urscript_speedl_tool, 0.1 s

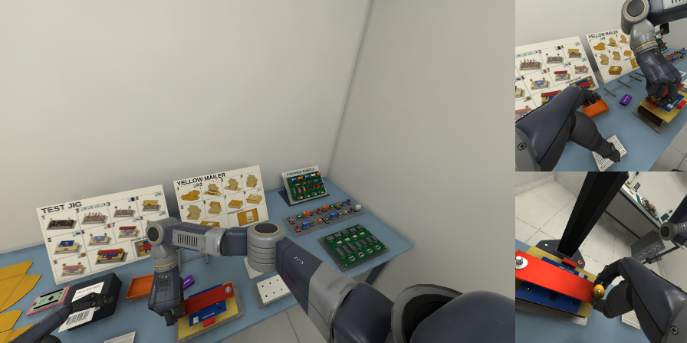R -231 612 225, 1 100 1, 20 1 -98, 20, tips 15 29 124, 24 63 125, 6 65 125, -10 40 62, -21 40 56. L -414 568 161, 53 83 19, 6 19 -98, 96, tips 15 12 123, 21 -106 124, 4 -106 125, -13 -107 122, -28 -104 102. Base. Camera 715, 0 53 85, 100 0 0

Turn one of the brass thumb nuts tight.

speedl(in_tool([0.005, -0.001, 0.001, 0.01, -0.03, 2.07]), a=5) # right
rq_move(242) # right
set_thumb([0.000, 0.014, -0.005]) # right
set_index([0.000, 0.000, 0.000]) # right
set_middle([0.001, -0.011, -0.001]) # right
set_ring([0.000, -0.001, -0.017]) # right
set_little([0.000, 0.000, 0.000]) # right
speedl(in_tool([0.004, -0.002, 0.002, 0.00, 0.00, 0.00]), a=5) # left
rq_move(0) # left
set_thumb([0.000, 0.000, 0.000]) # left
set_index([0.000, 0.000, 0.000]) # left
set_middle([0.000, 0.000, 0.000]) # left
set_ring([0.000, 0.000, 0.000]) # left
set_little([0.000, 0.000, 0.000]) # left
set_base([0.000, 0.000, 0.00])
